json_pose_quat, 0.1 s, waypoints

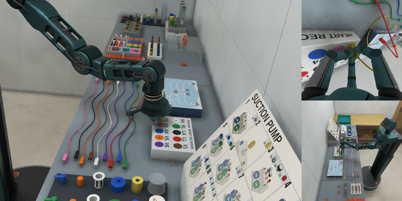R 560 -279 66, 37 56 -74, 31 68 66, 2, tips 0 -1 148, 12 7 151, -11 7 151. Base. Camera 242 -1289 705, 23 85 -48, 97 -22 9
{"arm": {"position": [0.560, -0.279, 0.066], "rotation": [0.122, 0.214, 0.909, 0.336], "gripper": 0.002, "thumb": [0.000, -0.001, 0.148], "index": [0.012, 0.007, 0.151], "middle": [-0.011, 0.007, 0.151]}, "base": [0.000, 0.000, 0.000]}

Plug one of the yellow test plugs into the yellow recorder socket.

{"arm": {"rotation": [0.120, 0.215, 0.911, 0.330], "gripper": 0.007, "thumb": [0.000, -0.004, 0.147], "index": [0.014, 0.009, 0.150], "middle": [-0.013, 0.008, 0.150]}}
